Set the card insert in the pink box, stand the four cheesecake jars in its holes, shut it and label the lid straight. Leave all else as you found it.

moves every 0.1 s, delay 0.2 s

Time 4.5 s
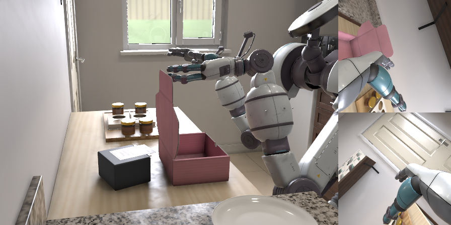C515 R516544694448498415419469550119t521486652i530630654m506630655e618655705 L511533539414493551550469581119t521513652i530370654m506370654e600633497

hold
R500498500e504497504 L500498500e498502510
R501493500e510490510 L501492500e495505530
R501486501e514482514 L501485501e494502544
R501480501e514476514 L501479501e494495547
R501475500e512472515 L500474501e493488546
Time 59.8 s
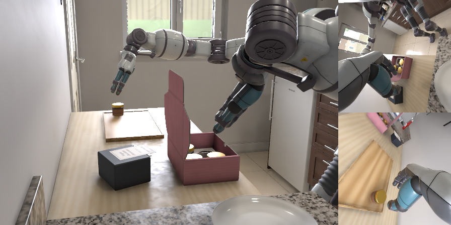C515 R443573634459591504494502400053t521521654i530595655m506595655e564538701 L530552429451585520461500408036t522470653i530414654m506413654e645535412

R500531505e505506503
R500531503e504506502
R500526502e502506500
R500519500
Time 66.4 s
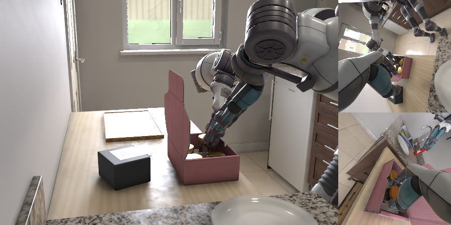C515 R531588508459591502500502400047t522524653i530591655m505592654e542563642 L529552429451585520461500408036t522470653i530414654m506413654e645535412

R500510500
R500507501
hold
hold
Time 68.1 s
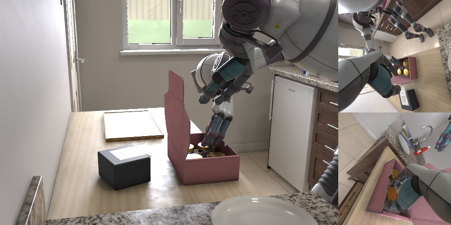C515 R531588508459591502500502400052t522521653i530594655m505594655e542563643 L524539443446580527439484423036t522470653i530414654m506413654e635529416

R489470516498487503500 L488480530495516508500e479487511
R487476520497483504500 L487483532494516508500e481481510
R485482523497482503500 L486487535494515508500e484479509
R484482523497482503500 L486490537494515508500e483484511
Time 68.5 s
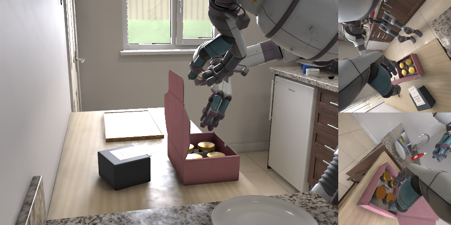C515 R529574511457590497508501400054t522520653i530595655m505595655e540555647 L520530453443576533427472438036t522470653i530414654m506413654e626524420

R484483522497482503500 L485496540494516508500e479493515
R483483521497482504500 L484499541495515508500e479497516
R483483521498482504500 L484500539495514508500e480497516
R484483522498482503500 L486500535496513507500e482497515
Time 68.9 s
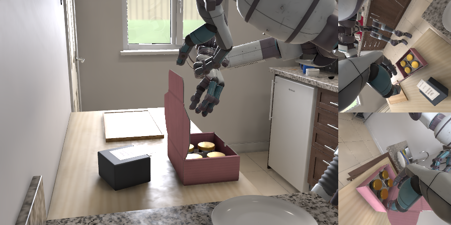C515 R522565520455587480537498407054t521520653i530595655m505595655e542550661 L513525470443572540418457462036t522470653i530414654m506413654e618518425

R484483522497482503500 L491500526497509505500
R484484522497481503500 L495501515498505503500
R484483520498481504500 L498499507
R483484519498482504500 L499500502500501501500
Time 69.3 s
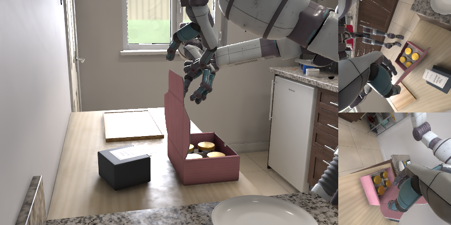C515 R515557529457583465560497420054t521520653i530595655m505595655e545547670 L507525485444569546418447480036t522470653i530414654m506413654e610517432

R480487515498482504500
R477489511498482503500e494496489
R475493503498483503500
R475496496499485503500
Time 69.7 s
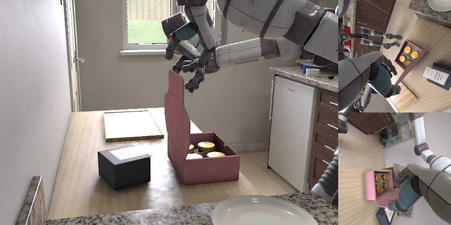C515 R510551536463580452578498437054t521520653i530595655m505595655e545546671 L506525487444568547418445483036t522470653i530414654m506413654e609517432

R481501493500490502500
R488501494500494502500
R494501497
R498500499500499501500
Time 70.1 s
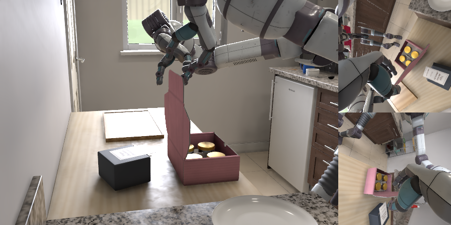C515 R499548536473576441591500458054t521520653i530595655m505595655e541545663 L506525487444568547418445482036t522470653i530414654m506413654e609517432

hold
hold
hold
R499500500
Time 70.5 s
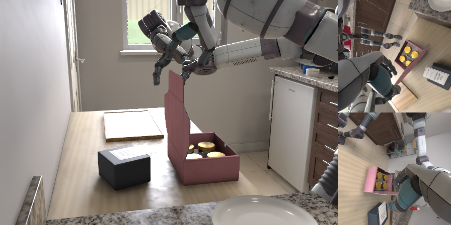C515 R498548535474576440592501461054t521520653i530595655m505595655e541546660 L506525487444568547418445482036t522470653i530414654m506413654e609517432

hold
R501500501t500504500i500496500m501496500 L499502500
R502502501t500506500i500495500m501495500 L498506501
R502502501i500495500m500495500 L497512502
Rt500505500i500495500m500495500 L497518502
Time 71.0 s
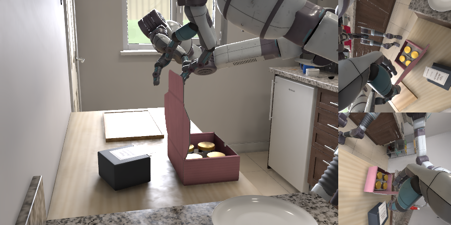C515 R498548535474576440592501461052t521521654i530594655m506594655e541546661 L506525487444568547418445482036t522470653i530414654m506413654e609517432

R501501500t500501500i500499500m500499500 L498521501499501499500
R501501500501500500500t500504499i500497499m500499499 L499520500
Rt500501500i500498500m500498500 L499516500500500500500
Rt500502500i500499500m500499500 L500513500
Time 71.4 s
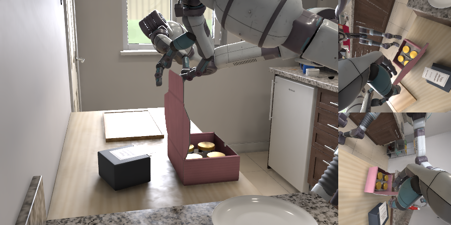C515 R498549536473576440592501461040t521527654i530588655m506588655e541546661 L505532488445569547418446483036t522470653i530414654m506413654e609521433

Rt500506499i500497500m500498500 L500508500
Rt500501500i500499500m500499500 L500503500
L500501500
Ri500501500
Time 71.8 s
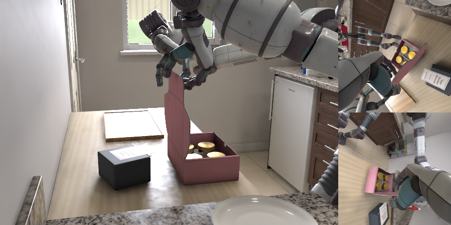C515 R499549536473576441592502461037t521529653i530586654m506587654e541546661 L505538488445569547418446483036t522470653i530414654m506413654e610524432

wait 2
Lt500497500i500503500m500503500
Lt500496500i500504500m500505500
Lt499496500i500504500m500505500
Lt499496500i500504500m500505500
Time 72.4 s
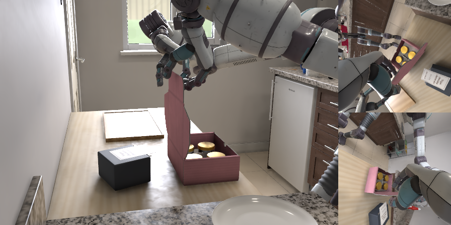C515 R499549536473576441592502461035t521530653i530586654m506586654e541546661 L505538488445569547418446483033t522469653i530415654m506415654e610524432

Lt500497500i500504500m500505500
Lt500496500i500504500m500505500
Lt500496500i500504500m500505500
Lt500496500i500504500m500505500
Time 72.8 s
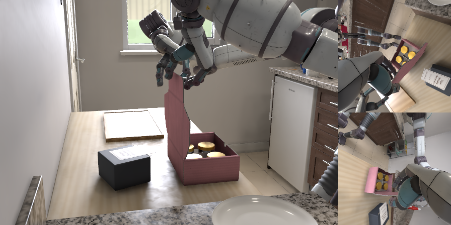C515 R499549536473576441592502461035t521530653i530586654m506586654e541546661 L505538488445569547418446483023t521464653i530421654m506422655e610524432

Lt500496500i500505500m500505500
Lt500496500i500505500m500505500
Lt500496500i500505500m500505500
Lt500496500i500503500m500505500
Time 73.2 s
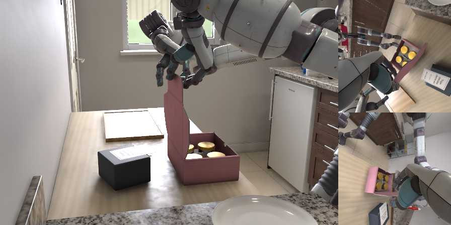C515 R499549536473576441592502461035t521530653i530586654m506586654e541546661 L505538488445569547418446483012t522459653i530426655m506428655e610524432

Lt499500500i500501500m500502500
Lt501491497i500507497m500502498
Lt502483494i500513495m500504497
Lt502477491i500517493m500506496
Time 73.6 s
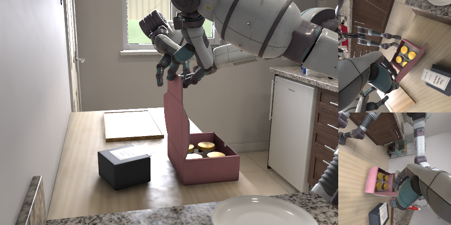C515 R499549536473576441592502461035t521530653i530586654m506586654e541546661 L505538488445569547418446483007t521457653i530427655m506433655e610524432

L501500500500500501500
L503501500499500503500t502481493
L507502501499500507500i499516494e516504487
L512503502498500512500
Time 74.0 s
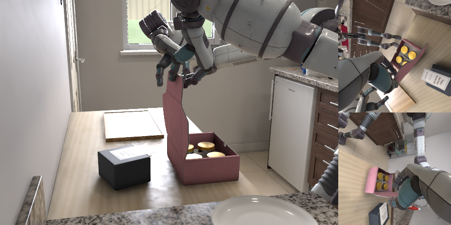C515 R499549536473576441592502461035t521530653i530586654m506586654e541546661 L505538488445569547418445483000t522452652i531429654m506435652e610524432

L516505502497500515500
L518506503497500517500
L517507503497500518500
L516509503496500519500
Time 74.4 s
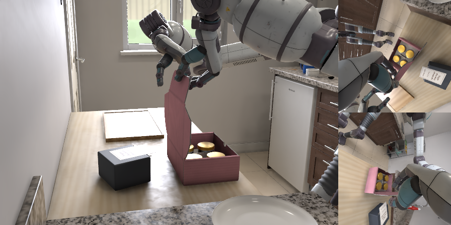C515 R499549536473576441592502461035t521530653i530586654m506586654e541546661 L510539489433560545429432485000t522453652i530430654m506435652e618527426

L515510503496500519500
L514510502497500519500
L513511502497500518500e536514485
L511512502496500518500
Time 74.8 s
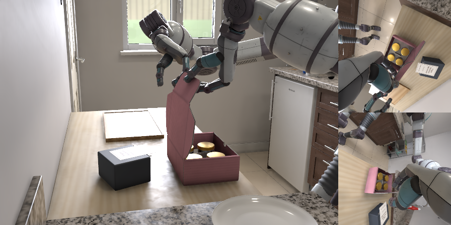C515 R499549536473576441592502461035t521530653i530586654m506586654e541546661 L516541490420543541449414490000t522453652i530430654m506436652e632534418

L510513501496501519500
L509515501497501519500
L508515501497500518500
L506516500496500518500
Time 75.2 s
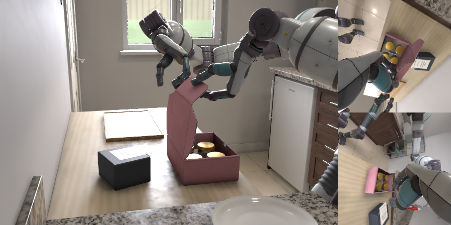C515 R499549536473576441592502461035t521530653i530586654m506586654e541546661 L520544491412525540470405494000t522453652i530431654m506436652e647540412

L504518500496500519500
L503520500496500519500
L502519499497499518500
L500518499497499516500
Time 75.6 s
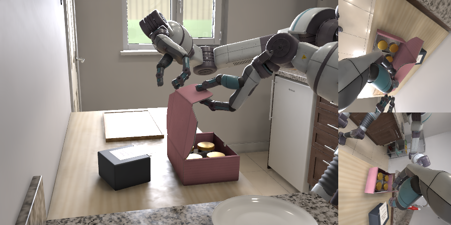C515 R499549536473576441592502461035t521530653i530586654m506586654e541546661 L523549492408500540500400500000t522453652i530433653m506436652e659548410

L499515499498500513500i499510495m501505498
L499511499498500509500
L500507499
L500504499500499502500
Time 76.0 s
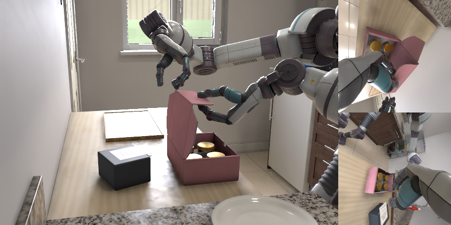C515 R499549536473576441592502461035t521530653i530586654m506586654e541546661 L523554492410483540521402504000t521453652i530434653m506435652e668556411

L499503499
hold
Li500508497m500506497
hold
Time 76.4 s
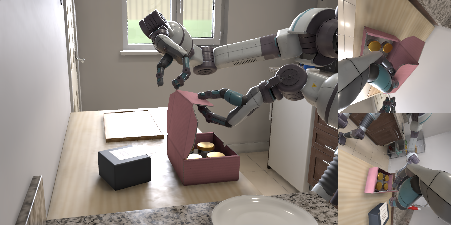C515 R499549536473576441592502461035t521530653i530586654m506586654e541546661 L524555492411480540524403505000t521453652i530435652m507435653e669559412

hold
L499499499500500497500t501490497i499504499m500503499
L498494499501500494500t499500500i499500500m501500500
L497487499502500491500t500501500m500499500
L497482499503500487500i500499500
L499476500503500484500t500500499m500498500
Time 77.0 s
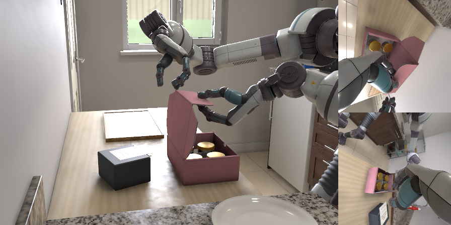C515 R499549536473576441592502461035t521530653i530586654m506586654e541546661 L523554492410483540520402504000t521454652i529434653m506435653e668557411

L501473500503500482500i501499499m500498500
L504472499504500481500t500503499i501495499m500495500
L508472498505500481500t500509500i501490500m500488501
L510478492507498482500t500514501i500484501m500486502
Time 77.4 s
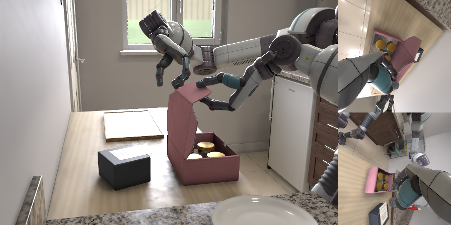C515 R498549536473576441592502461035t521530653i530586654m506586654e541546661 L523546491408501539499400500005t521457652i530430654m507433653e660547410

L509487485509496483500i500487501m500487501
L508492480509495483500t500505501i499494501
L507493478510495484500
L507494478510494484500
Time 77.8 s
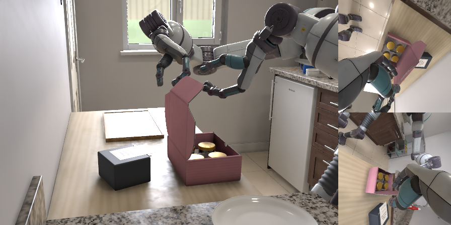C515 R499549536473576441592502461035t521530653i530586654m506586654e541546661 L527538489409519538476403491029t521468653i530417654m506420654e655538409

L506495478510494484500
L505495478510494484500e497490499
L502497478510494484500
L499498477510494484500
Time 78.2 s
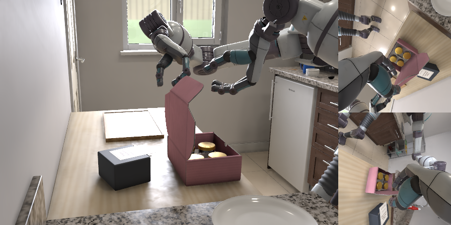C515 R499549536473576441592502461035t521530653i530586654m506586654e541546661 L530536479413536534454415472036t521470653i529414655m506414654e654534409

L495500478510495484500
L491503478509495484500
L488505478509494484500
L486506478509493485500
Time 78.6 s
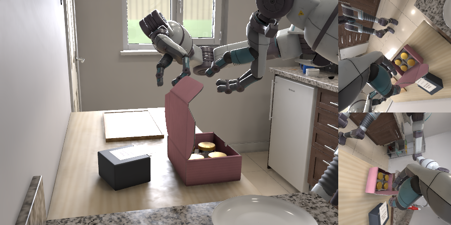C515 R499549536473576441592502461035t521530653i530586654m506586654e541546661 L531535469420550534439433457036t521470653i529414655m506414654e651532409

L484507478510494485500e479496508
L483508478510494484500
L482508478509494484500
L483510479509494485500
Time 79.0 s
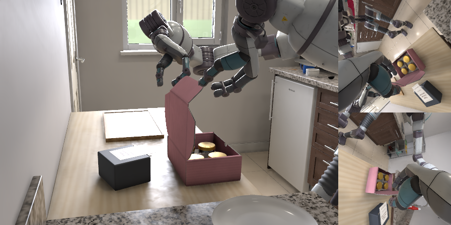C515 R499549536473576441592502461035t521530653i530586654m506586654e541546661 L526538460431563536431456443036t521470653i529414655m506414654e643531412

L483511481509494485500
L485514486508494486500
L487516491507494487500
L491514495505496491500
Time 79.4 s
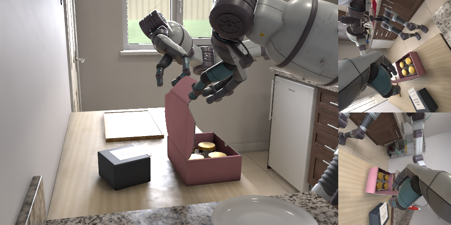C515 R498549536473576441592502461035t521530653i530586654m506586654e541546661 L520542452442571540428478434036t521470653i529414655m506414654e632531417

L495509498503497495500
L498504499501498498500
L500502500500499499500
hold
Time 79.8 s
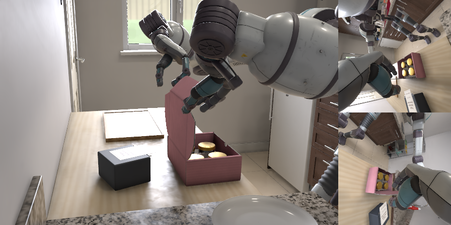C515 R498549536473576441592502461035t521530653i530586654m506586654e541546661 L516548449452576544431498428036t521470653i529414655m506414654e625532422

hold
hold
R500504497 L500504502e503498498
R500508493 L501508505e504502498
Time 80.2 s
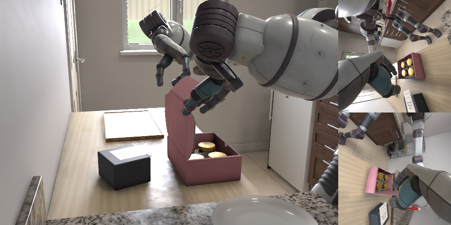C515 R499549536473576441592502461035t521530653i530586654m506586654e541546661 L516549449452576544432499427036t521470653i529414655m506414654e625532422

R501514489499499500500 L501513508500499500500e506508498
R501517486 L501518510500498501500e507512497
R501519485500499501500 L501520511e508512497
R502517485500498501500 L501519511500499501500
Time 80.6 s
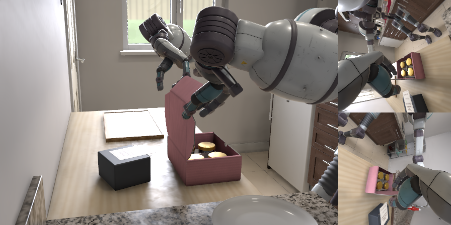C515 R499553532474576440592501462035t521530653i530586654m506586654e541547659 L516553451451576543432498426036t521470653i529414655m506414654e626533421

R502514488e499504493 L501514509
R501510492 L501510506501499500500
R500504496 L500504504
R500502498 L500503502
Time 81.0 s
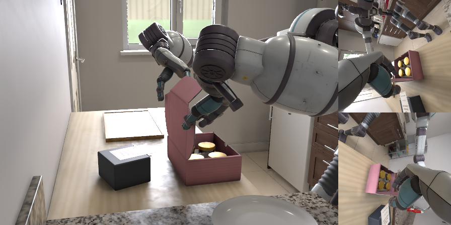C515 R499560527475576440593502463035t521530653i530586654m506586654e540551656 L516560455450576542434497425036t521470653i529414655m506414654e629538420

hold
hold
hold
R502500500499501500500t500502500i500499500m500499500 L502500500500498500500t500497500i500502500m499501501
R504500501499504500500t500505500i500496500m500495500 L503500501499496500500t500494500i500505500m499504501
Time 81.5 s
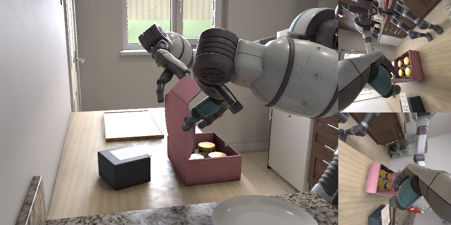C515 R499560526474576440593502463035t521530653i530586654m506586654e540551655 L516561456450575542434498425036t521470653i529414655m506414654e629539420

R506500501500507501500t500505500 L505500502500493500500i500505500m500505500
R508500500500510501500t500505500i500496500m500495500 L507499504500489501500t500495500i500505500m500506500
R510501499499514500500t500499500i500496500m500495500 L509500506500485501500t500496500i500505500m500506500
R512501498499517500500t500499500i500496500m500495500 L510500507501483501500t500496500i500505500m500505500
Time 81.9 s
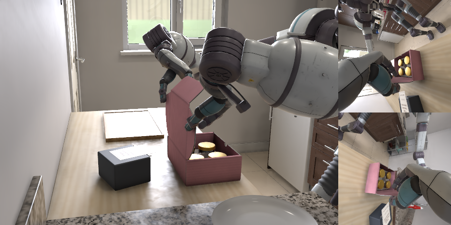C515 R501560526470575442590503457027t521534653i530582654m506581654e541551657 L517561457447576538440498420026t521465653i529419655m506419655e633540419

R513500497499519500500i500496500m500495500 L510500509502481501500t500501500i500505500m500500499e533503486
R513499495499519500500i500496500m500495500 L509500510502481500500i500505500m500499499e533500487
R513500494499519499500i500496500m500499500 L508499511501481500500i500506500
R512500492498519500500i500496500m500501500 L507500513501481501500i500506500
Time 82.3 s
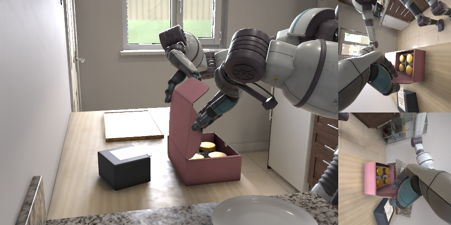C515 R505561525456575451576502435024t521532654i530577654m506575655e544552664 L521561459438575523463498407022t521465654i529425655m506422655e645542413

R511500491498519500500i500496500 L506500514501481501500i500506500
R511500490499519500500i500495500 L505501514501480501500i500506500
R509500489499520500500i500495500 L503500514501480501500t501491498i500503498m500501500
R508501488499519500500i500495500e495502486 L502500515502481501500t502485497i500505497m500502500e513492495
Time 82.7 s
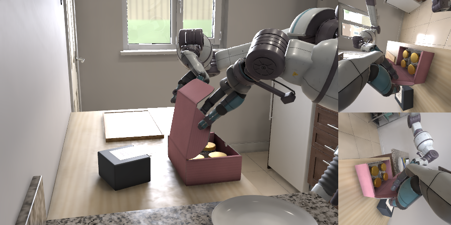C515 R509561523444575464555501416022t521531654i530572655m506576655e545551667 L523561463434575505490498400020t521467654i529432655m506422654e656541409

R507501488500518500500i500495500 L500500514501482501500t502481495i500507496m500504499
R505500488500516500500t501508498i500499499m500499499 L499500513501484501500m500503499
R504500490499512500500t501514497i500496498m500497499 L499500510501489501500t501487496i500504499m500503499
R502500494499508501500t502520495i499493496m500495498 L499499506501493501500t501489497i500504499
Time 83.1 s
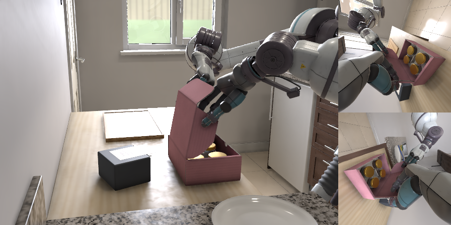C515 R511561519437575478533500406020t521530654i530567655m506576655e543552662 L524561467435575489515499401007t522459652i529438652m506424653e662538407

R501500497500504501500t502518495 L500499504i500505498
Rt501514496i500495498m500496499 L500500503500499500500t501488497i500506498m500502500
hold
Rt500510498 Li499507498m500502500
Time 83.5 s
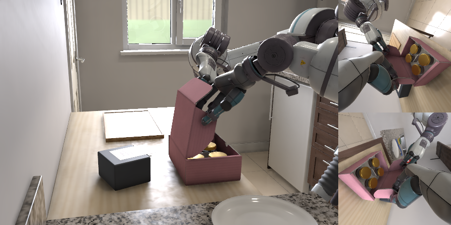C515 R512561517435574485521499402003t522542651i529561651m506571653e542554657 L523561470436575482527500404003t522457652i530439652m506427653e662538407

Rt500511498i499495499m500499500 Lt501487496i499508497
Rt500512497m500498500 Lm500502500
Rt500511497i500494498 Lt501487497
Rt500505499i500498499m500499500 L499501499t501494499i500503499m500501500
R497500500t500500499i500500499m500502500 L498501498t501500500i500499500m500499500
